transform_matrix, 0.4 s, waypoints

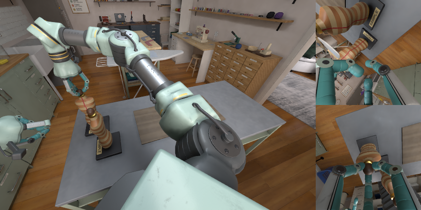R 629 -267 276, 0 0 -100, -100 -9 0, 20, tips 0 -18 145, 16 8 145, -15 9 145. L 562 -74 242, 24 -59 -77, -29 71 -64, 9, tips 0 0 147, 17 -9 108, -16 -10 108. Base. Head -59 42. Camera 72 -73 602, 38 -63 -67, -85 -52 0
right matrix: 0.088 -0.996 0.001 0.629 -0.996 -0.088 -0.002 -0.267 0.002 -0.001 -1.000 0.276; gripper: 0.020; thumb: 0.000 -0.018 0.145; index: 0.016 0.008 0.145; middle: -0.015 0.009 0.145
left matrix: -0.927 -0.288 0.239 0.562 -0.375 0.712 -0.594 -0.074 0.001 -0.640 -0.768 0.242; gripper: 0.009; thumb: 0.000 0.000 0.147; index: 0.017 -0.009 0.108; middle: -0.016 -0.010 0.108
base: 0.000 0.000 0.000
head: -1.025 0.735

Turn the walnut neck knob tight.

right matrix: -0.798 -0.603 -0.002 0.629 -0.603 0.798 0.000 -0.267 0.001 0.001 -1.000 0.276; gripper: 0.005; thumb: 0.000 0.002 0.134; index: -0.010 -0.004 0.128; middle: 0.011 -0.007 0.127
left matrix: -0.927 -0.289 0.238 0.562 -0.374 0.711 -0.596 -0.074 0.003 -0.641 -0.767 0.243; gripper: 0.010; index: 0.017 -0.010 0.108; middle: -0.016 -0.009 0.108
